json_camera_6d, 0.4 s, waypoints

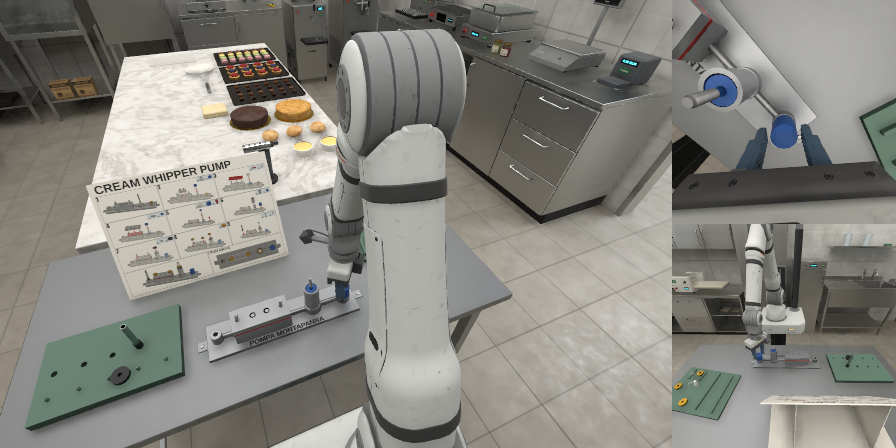R 17 152 796, 0 73 69, 25 -66 71, 42. Base. Camera 715, 0 -73 -68
{"arm": {"position": [0.017, 0.152, 0.796], "rotation": [-0.969, -0.170, 0.178, 0.246, -0.664, 0.706], "gripper": 0.042}, "base": [0.000, 0.000, 0.000]}

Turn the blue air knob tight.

{"arm": {"position": [0.017, 0.152, 0.796], "rotation": [-0.791, 0.417, -0.448, -0.612, -0.542, 0.576], "gripper": 0.042}, "base": [0.000, 0.000, 0.000]}
